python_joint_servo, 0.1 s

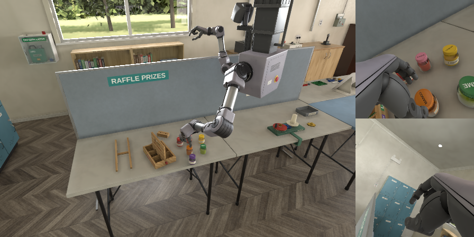R joints 66 -7 98 45 -82 -4, 644 -37 1528, 41 68 -61, 48 41 78, 15, tips 15 25 124, 22 68 126, 5 43 74, -11 40 66, -27 38 59. L joints -40 50 114 63 -33 -17, 270 375 864, -9 -18 -98, -90 43 0, 58, tips 15 -11 124, 24 -84 125, 5 -84 125, -11 -40 66, -27 -38 60. Torso joints 581. Base. Camera -575 1248 1789, 64 -58 -50, -68 -73 -2
right.servo_j([1.145, -0.125, 1.718, 0.794, -1.431, -0.074])
right.gripper.move(0.015)
right.move_thumb(0.015, 0.025, 0.124)
right.move_index(0.022, 0.068, 0.126)
right.move_middle(0.005, 0.043, 0.074)
right.move_ring(-0.011, 0.040, 0.066)
right.move_little(-0.027, 0.038, 0.059)
left.servo_j([-0.693, 0.879, 1.994, 1.106, -0.582, -0.299])
left.gripper.move(0.058)
left.move_thumb(0.015, -0.011, 0.124)
left.move_index(0.024, -0.084, 0.125)
left.move_middle(0.005, -0.084, 0.125)
left.move_ring(-0.011, -0.040, 0.066)
left.move_little(-0.027, -0.038, 0.060)
torso.move(0.581)
base.move(0.000, 0.000, 0.000)

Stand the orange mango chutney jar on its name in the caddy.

right.servo_j([1.145, -0.127, 1.718, 0.792, -1.431, -0.074])
right.gripper.move(0.016)
right.move_index(0.023, 0.068, 0.126)
right.move_middle(0.005, 0.043, 0.073)
right.move_ring(-0.012, 0.040, 0.066)
left.servo_j([-0.688, 0.850, 1.984, 1.102, -0.594, -0.323])
left.gripper.move(0.057)
left.move_index(0.024, -0.083, 0.125)
left.move_middle(0.005, -0.083, 0.125)
